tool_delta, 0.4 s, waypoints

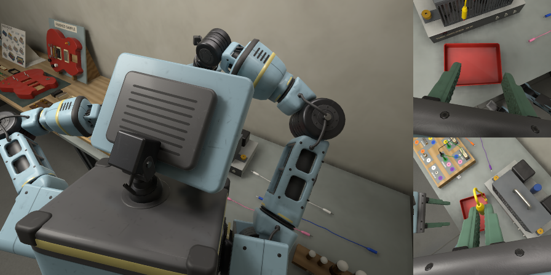R -50 387 643, -32 83 46, 83 1 55, 9. L -200 596 597, 53 82 23, 40 0 -92, 60. Base. Camera 864, -1 70 72, 100 1 0

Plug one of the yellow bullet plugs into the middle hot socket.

R500500500500500500491 L500500500 B510534501
